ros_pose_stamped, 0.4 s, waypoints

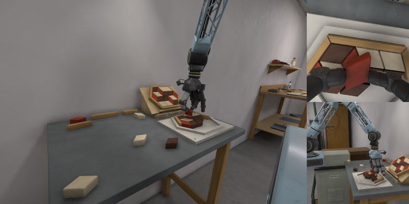R 556 -322 78, 1 0 -100, -4 -100 0, 31, tips 0 -29 157, 30 103 174, 0 25 160, -30 94 176. Base. Camera 183 343 295, 68 -69 -24, -70 -71 7
pose: {position: {x: 0.5558, y: -0.3222, z: 0.0784}, orientation: {x: -1.000, y: 0.022, z: -0.005, w: 0.001}}
gripper: {position: 0.0306}
thumb: {thumb_x: 0.0000, thumb_y: -0.0289, thumb_z: 0.1573}
index: {index_x: 0.0303, index_y: 0.1025, index_z: 0.1737}
middle: {middle_x: 0.0000, middle_y: 0.0250, middle_z: 0.1596}
ring: {ring_x: -0.0303, ring_y: 0.0941, ring_z: 0.1759}
base: {forward: 0.0000, left: 0.0000, turn_left: 0.000}

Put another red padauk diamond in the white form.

pose: {position: {x: 0.5020, y: -0.4009, z: 0.0747}, orientation: {x: -0.989, y: -0.149, z: -0.001, w: -0.005}}
gripper: {position: 0.0157}
thumb: {thumb_x: 0.0000, thumb_y: -0.0248, thumb_z: 0.1557}
index: {index_x: 0.0303, index_y: 0.1075, index_z: 0.1703}
middle: {middle_x: 0.0000, middle_y: 0.0192, middle_z: 0.1575}
ring: {ring_x: -0.0303, ring_y: 0.0942, ring_z: 0.1758}
